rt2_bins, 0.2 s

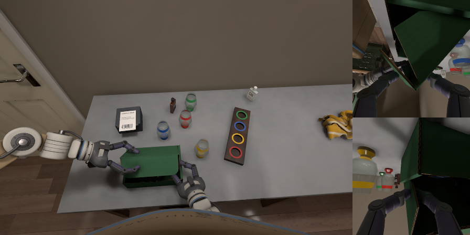R 307 -33 968, 86 25 -44, -28 96 0, 1, tips 0 -8 145, 0 9 147. L 313 122 1034, 1 -81 -58, 98 12 -15, 45, tips 0 31 146, 0 -30 147. Base. Head -4 54. Camera 85 -3 1586, 58 -4 -81, -7 -100 0

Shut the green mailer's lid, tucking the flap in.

0 128 128 128 128 128 128 232 128 122 129 128 133 128 128 128 128 128 128 128 165 128 128 128 128 128 128 128 128 128 128 128
